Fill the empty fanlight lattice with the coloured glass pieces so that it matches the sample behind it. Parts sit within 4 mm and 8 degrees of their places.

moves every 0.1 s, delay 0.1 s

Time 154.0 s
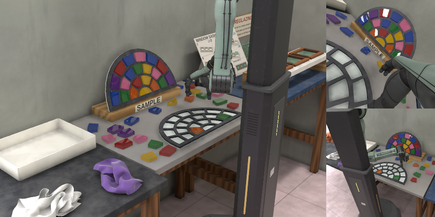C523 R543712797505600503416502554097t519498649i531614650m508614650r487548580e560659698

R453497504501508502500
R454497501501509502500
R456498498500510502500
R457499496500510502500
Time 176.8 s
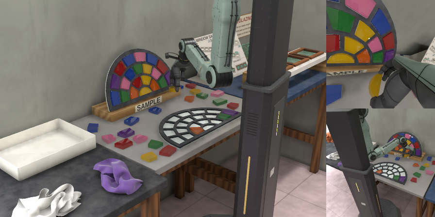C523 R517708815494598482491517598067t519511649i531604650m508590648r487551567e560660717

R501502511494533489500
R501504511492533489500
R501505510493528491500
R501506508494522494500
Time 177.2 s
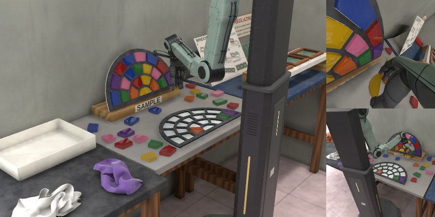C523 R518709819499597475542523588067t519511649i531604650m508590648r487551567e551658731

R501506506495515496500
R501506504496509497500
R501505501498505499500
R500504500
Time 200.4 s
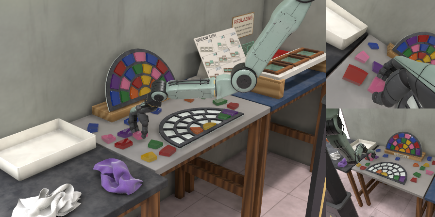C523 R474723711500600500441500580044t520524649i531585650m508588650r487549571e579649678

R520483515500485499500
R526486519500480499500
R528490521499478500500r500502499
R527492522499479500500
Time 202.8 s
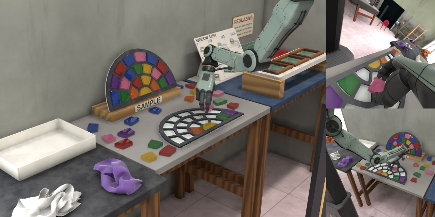C523 R555717771499600506468505406044t520524649i531585650m508588650r487552568e600642723

R508510506501494498500
R504507503501497498500
R501503501500499499500
hold
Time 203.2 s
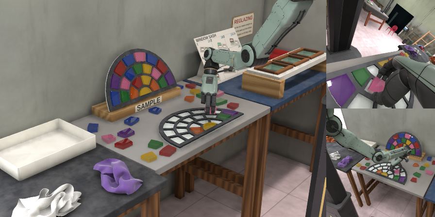C523 R560721774500600506480506402044t520524649i531585650m508588650r487552568e598639727

hold
R501506499501501499500
R501511498
R501510498
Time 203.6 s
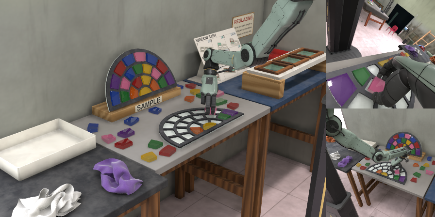C523 R560723774501600506479506402044t520524649i531585650m508588650r487552568e598639728

R500506500
R500503499498500500500
R500501499496500500500
hold
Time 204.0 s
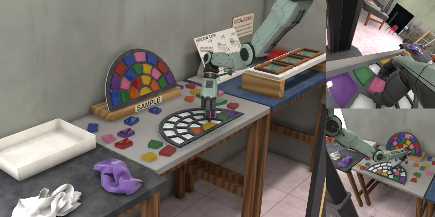C523 R560726773501600505479505402044t520524649i531585650m508588650r487552568e597637729

hold
R500499499
hold
hold
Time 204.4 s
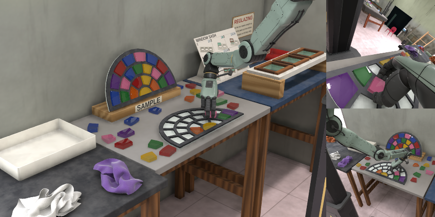C523 R560726773501600503479503402044t520524649i531585650m508588650r487552568e597636731

R499500500t501511498i499496499m499494498
R499501500t500504500i500499500m500498500
Rt500499500i500501500m500501500
R500499500
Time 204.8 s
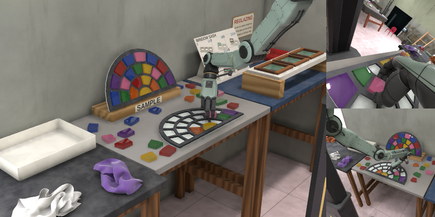C523 R560726773501600503479503402044t520523649i531585650m508588650r487552568e596636731

R500495500i500501500m500501500
R500490500t500499500i500501500m500501500
R500486499t500497500i500505500m500503500r500499503
R499485497499501500500t500494500i500509500m500506500r500498506
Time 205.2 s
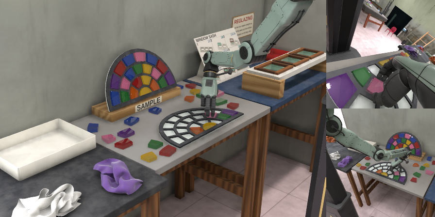C523 R560723773501600503479503402048t520522649i531587650m508590650r487552568e597638729

R494486491499505500500t500492500i500511500m500509500r500499506
R488489482500511500500t500490500i500511500m500510500r500499506
R481493470500516500500t500490500i500510500m500509500r500499506
R475495462499521500500t500494500r500498505
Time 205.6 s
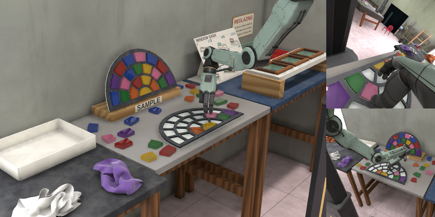C523 R557718769501600503471503404066t520514649i531598650m508599650r487550574e599642723

R471497456499524500500
R469498454500525501500
R468499453500526501500
R468499453499527501500
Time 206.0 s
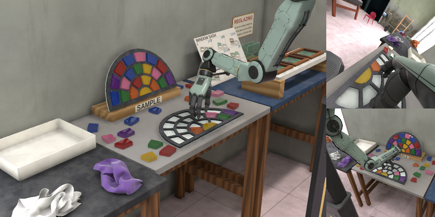C523 R543716748502600503436504423077t520508649i531604650m508604650r487548579e606654701

R468499452499527502500
R468500452500526502500
R469501453500526502500
R470501455499526502500
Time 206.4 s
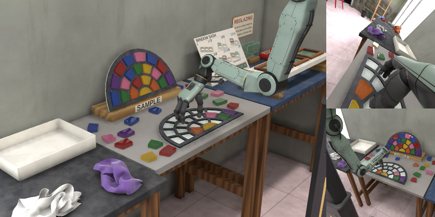C523 R530715730503600501413503450077t520508649i531604650m508604650r487548579e611658687

R472501458499524502500
R473501460500522502500
R475502463500520502500
R477502465500519502500
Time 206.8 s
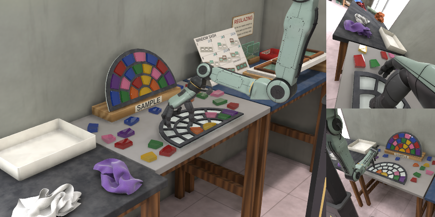C523 R517716712502600500401502485077t520508649i531604650m508604650r487548579e618660677

R477502467500518501500
R478502467500518501500
R478502468500518502500
R479502469500517502500
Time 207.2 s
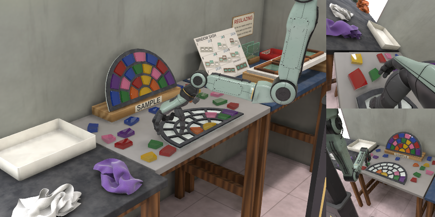C523 R507717697502600500401502513077t520508649i531604650m508604650r487548579e619660674

R479502468500517501500
R478503468500517500500
R478503468500518501500
R479504469500517501500
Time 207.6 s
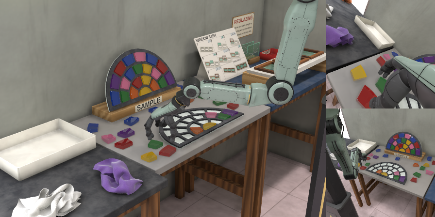C523 R497718683501600500408501539077t520508649i531604650m508604650r487548579e612659672

R481505470500516500500
R484505476500513500500
R489505484500509500500
R494505491500505500500
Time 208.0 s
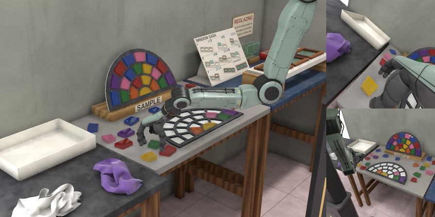C523 R488720671500600501420500560077t520508649i531604650m508604650r487548579e600657668

R497503496
R500502499500501500500
hold
hold
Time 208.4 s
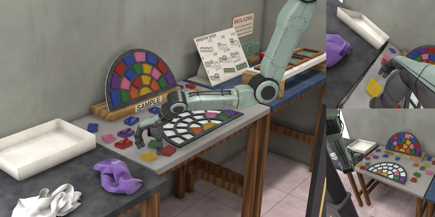C523 R486722669501600501424500564077t520508649i531604650m508604650r487548579e597656667

R499502500t500501500
R500511499499500501500t500505500i500497500m500496500
R501520499499501501500t500508500i500493500m500493500
R501519500t500510500i500490500m500490500
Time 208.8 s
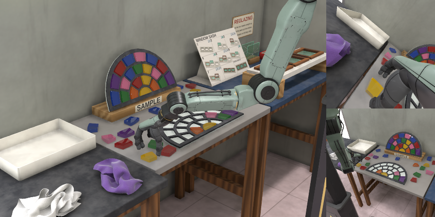C523 R486724668500600500424500565076t520509649i531604650m508603650r487548579e597656667

R500511500t500511500i500489500m500489500
R500505500t500510500i500489500m500489500
Rt499509500i500489500
Rt499508500i500499500m500494500
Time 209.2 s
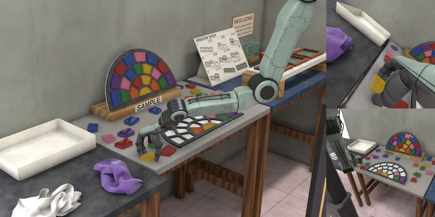C523 R486729668500600500424500565047t520523649i531590650m508589650r487548579e596655666

Rt500500499i499499499m500498499
R500499500t501505499i499496499m500497499r500500498
R500497500t502510498i499492499m500494498r500500496
R500493500t502513498m500494498
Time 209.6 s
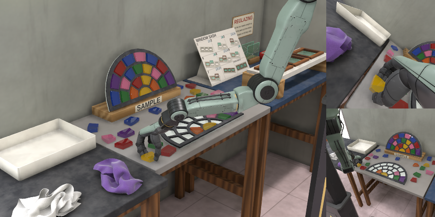C523 R486729668500600500424500565046t519523649i531589650m508586650r487548579e596655666

R500485500t502515498i499492499m500493498r500500496
R501479502r500500497
R505477509500501500500i499491498r500500497
R510478518500502500500t501514497m499493498r500501497
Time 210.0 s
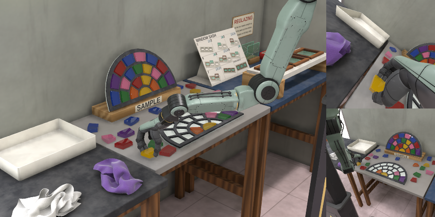C523 R487723669499600500424500565043t520524649i531587650m508585650r487549574e597656667

R517481532501503500500
R523484545501504500500i499492499r500501497
R529487553501505500500
R531490557501505500500r500501497
